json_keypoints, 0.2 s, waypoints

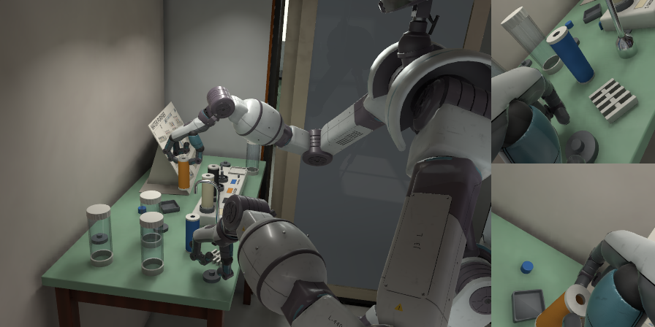R 732 -251 161, 1 0 -100, 100 0 1, 17, tips 24 31 134, 26 83 135, 9 54 80. L 532 137 26, 4 -2 -100, -86 50 -4, 29, tips 24 -24 133, 25 -92 135, 9 -54 93. Base. Camera 315 1028 663, 15 -93 -34, -98 -18 6
{"right": {"points": [731.2, -251.7, 280.8, 713.1, -251.3, 160.7, 750.5, -251.5, 160.9], "thumb": [24.3, 30.7, 133.7], "index": [26.0, 83.0, 135.4], "middle": [8.9, 54.0, 80.2]}, "left": {"points": [527.3, 139.6, 145.6, 510.6, 149.5, 24.7, 552.8, 125.0, 26.7], "thumb": [24.3, -23.9, 133.3], "index": [24.5, -92.0, 134.7], "middle": [8.8, -54.3, 92.7]}, "base": [0.0, 0.0, 0.000]}

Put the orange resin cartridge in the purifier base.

{"right": {"points": [701.7, -293.9, 296.8, 691.1, -293.1, 176.7, 713.7, -293.4, 176.9], "thumb": [25.3, 40.7, 129.7], "index": [27.9, 70.5, 130.6], "middle": [8.9, 53.8, 80.1]}, "left": {"points": [527.0, 139.5, 145.7, 510.0, 149.6, 24.8, 552.7, 124.8, 26.8], "thumb": [24.4, -24.0, 132.8], "index": [24.8, -92.3, 134.5], "middle": [8.8, -54.3, 92.8]}, "base": [0.1, 0.2, 0.000]}
